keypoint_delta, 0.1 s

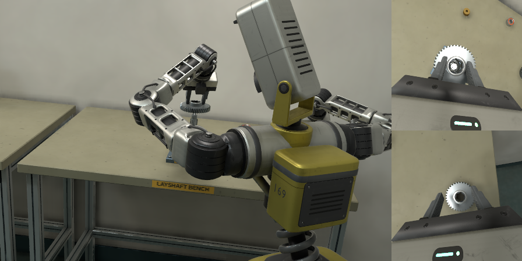R 478 571 1693, 2 87 50, 100 0 -3, 65. L 32 423 1570, -8 84 54, 99 -1 16, 44. Base. Camera 635, 2 32 95, 100 -8 0

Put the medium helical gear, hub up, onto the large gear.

R500500499 L502516496486499501507498503 B500500500
